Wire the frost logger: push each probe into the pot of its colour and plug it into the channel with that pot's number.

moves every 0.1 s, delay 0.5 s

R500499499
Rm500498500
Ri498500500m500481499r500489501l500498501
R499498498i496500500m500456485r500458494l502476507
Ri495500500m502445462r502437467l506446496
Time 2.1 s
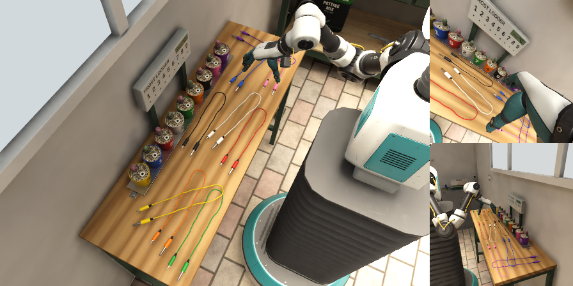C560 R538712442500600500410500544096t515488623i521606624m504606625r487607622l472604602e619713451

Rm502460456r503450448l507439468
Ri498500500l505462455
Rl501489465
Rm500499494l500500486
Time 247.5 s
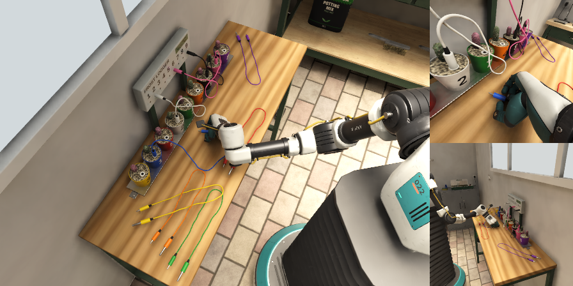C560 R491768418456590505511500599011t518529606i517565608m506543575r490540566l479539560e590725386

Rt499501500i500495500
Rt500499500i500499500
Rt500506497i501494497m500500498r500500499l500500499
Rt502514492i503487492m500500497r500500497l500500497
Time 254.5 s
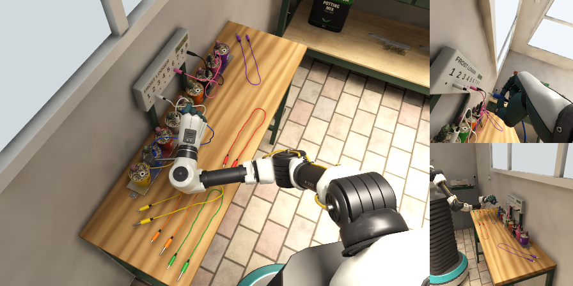C560 R479714404500543590521412542000t518536606i519556608m506545562r490543556l478542550e554714354

R474502512t501512494i503488492
R480500509t501514493i503486491
R485499506t502516491i504484489
R492499503t501512494i503488492r499501499
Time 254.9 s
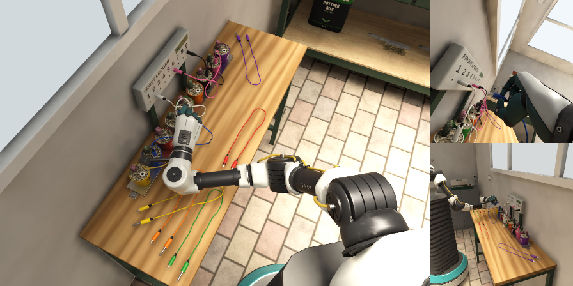C560 R473716406505544590519412543000t518536606i519556608m506545562r490543556l478542550e546715349

Rt501509496i502490494
hold
hold
hold
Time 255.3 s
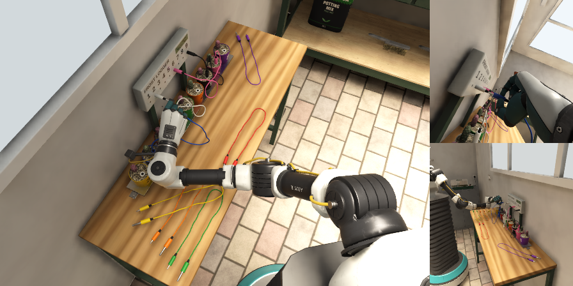C560 R464718410505544590519412543000t518536606i519556608m506545562r490543556l478542550e536714346

hold
hold
R501497499
hold
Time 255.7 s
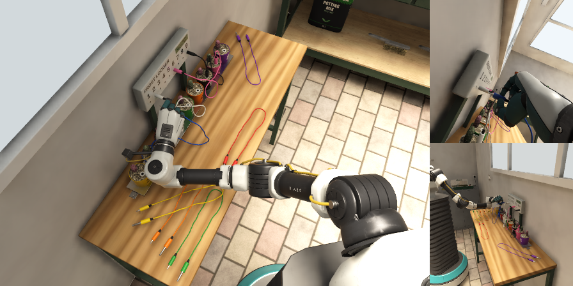C560 R463718411504544589519412543000t518535606i519556608m506545562r490544555l478542550e535713345

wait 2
R494498501
R488498504
R486498505
R489498504
R495498502
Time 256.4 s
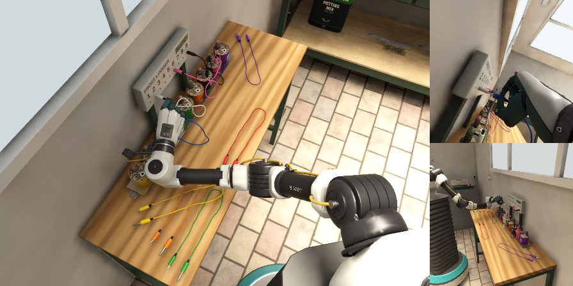C560 R463718411504544589519412543000t518535606i519556608m506545562r490544555l478542550e535713345

hold
hold
hold
R499497500500501500500
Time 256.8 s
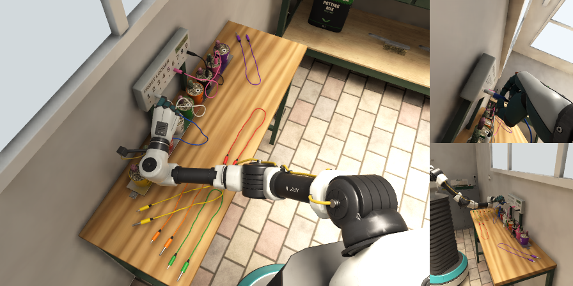C560 R458718413505544590519412543000t518535606i519556608m506545562r490544555l478542550e529711343

R497497501500502500500
R497498501
R497498501
R497497501
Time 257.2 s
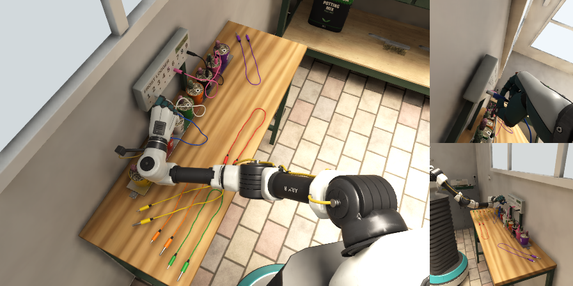C560 R458718413504544589519412543000t518535606i519556608m506545562r490544555l478542550e529711343

R498498501
R499498500
hold
hold
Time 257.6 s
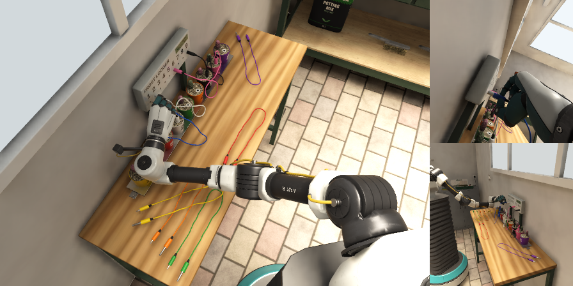C560 R456718414506544589520412543000t518535606i519556608m506545562r490544555l478542550e526710342

hold
R500498500500500501500t502511494i503488492
R499499501500501502500t502514492i503486490r500499500l500500501
R498499501t503517491i504484489
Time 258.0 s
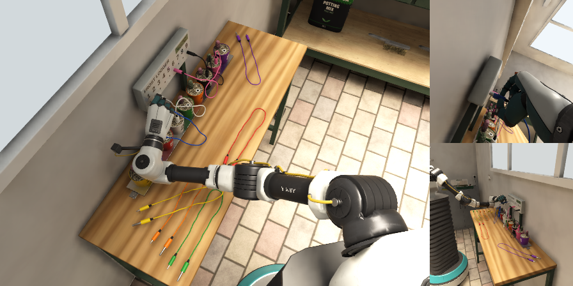C560 R455717414506544589520412543000t518535606i519556608m506545562r490544555l478542550e525709342

R497498500t503519489i504482487
R496498501t504521487i505480485
R496498501t504523485i505478483
R497499500t504525484i505478482
R496498501
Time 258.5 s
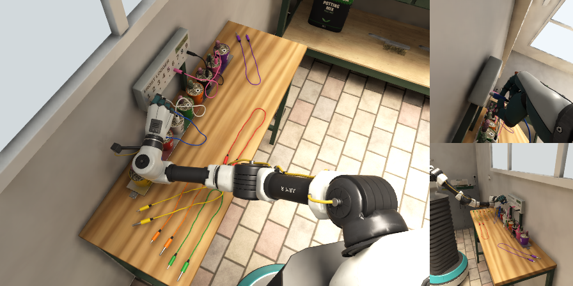C560 R455718415506545589522412542000t518535606i519556608m506545562r490543556l478542551e524708341

R494498501t504524484
R493499502
R492499503
R491499503
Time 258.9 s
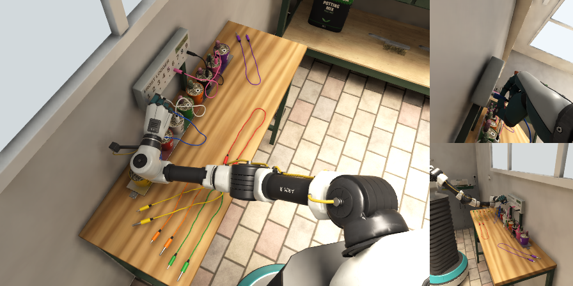C560 R454718415506545589522412542000t518536606i519556608m506545562r490543556l478542551e522708341

R490499503
R490499503
hold
hold
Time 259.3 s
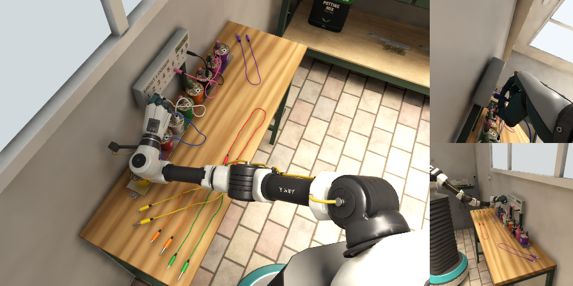C560 R453718415506544589522412542000t516536606i519556608m506545562r490543556l478542551e520706340

hold
R497498501t504513493i503487492
R501498500500500500500t501500500i500499500
R501498499t500498500i500502500
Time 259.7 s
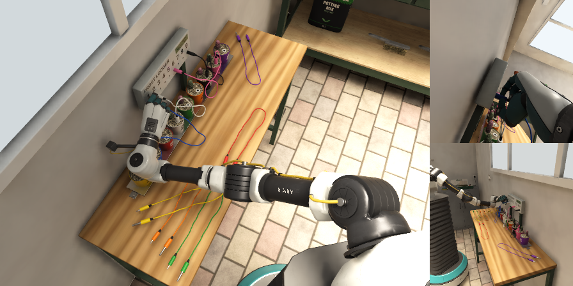C560 R452718416506544589522412542000t514537605i519556608m506545562r490543556l478542551e517705339

Rt500496500i500504500
Rt500493500i499508499m500499503r500499502l500500501
R502497498t502492501i499508499m500499506r501497503l501498505
R505495492t502497501i499505500r500498506l501499503
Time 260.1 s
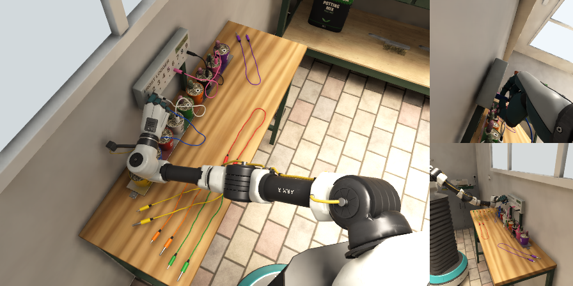C560 R452718416506544589522412542000t514536605i518556608m506545562r490543556l478542551e519706340

R507493487t503500501i500501500m500500506r500499504l501498505
R508492484m500500506r500500503l501499504
R509492483i500499500r500500502
R515492479m500500503r500500502
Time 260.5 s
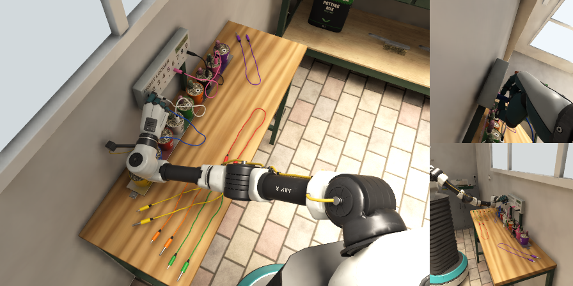C560 R451718416506544589522412542009t514530605i518563608m506545564r490542557l477542552e519706340

R521492475500499500500r500500502l500500502
R527498470497496500500r500500502
R529505467493493500500r500500502
R520512467488488499500
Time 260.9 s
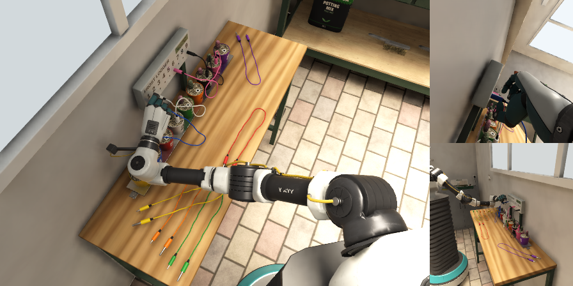C560 R454716411506545589522412542011t517529607i518566608m506544572r490540562l479539558e524710340

R508517467484483498500r500500501
R499520467483481498500
R497521468483481499500
R496521469482481499500
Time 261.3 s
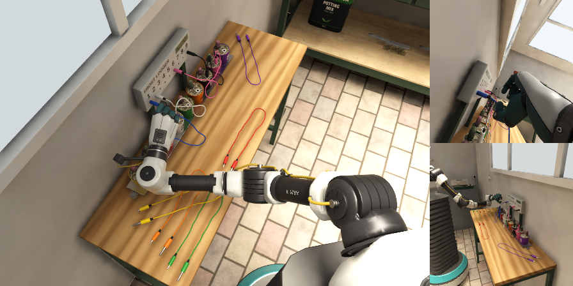C560 R462715400502547588520414546011t517529607i517565608m507544574r490540565l478539560e539717342

R497521469482481498500
R497521469482481498500
R497522469482481498500
R496522470482481498500
